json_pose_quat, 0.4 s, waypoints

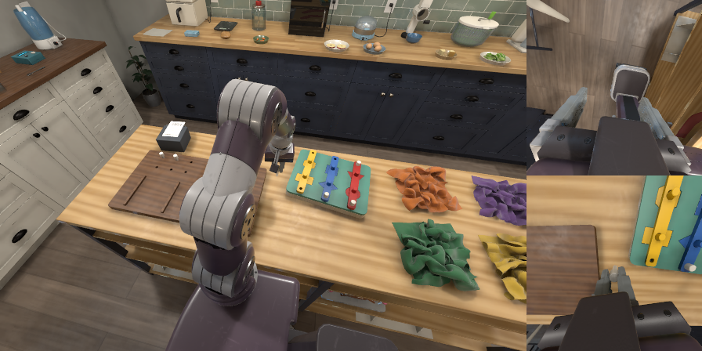R 10 -591 151, 3 -14 -99, -99 -17 -1, 16. L 316 231 187, 0 0 -100, 0 -100 0, 94. Base. Head -78 51. Camera -44 -75 752, 13 -61 -78, -98 -21 0
{"right": {"position": [0.010, -0.591, 0.151], "rotation": [0.045, 0.761, -0.645, 0.057], "gripper": 0.016}, "left": {"position": [0.316, 0.231, 0.187], "rotation": [0.000, 1.000, 0.000, -0.001], "gripper": 0.094}, "base": [0.000, 0.000, 0.000], "head": [-1.363, 0.896]}

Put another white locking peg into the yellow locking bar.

{"right": {"position": [-0.078, -0.592, 0.128], "rotation": [0.053, 0.731, -0.679, 0.049], "gripper": 0.009}}
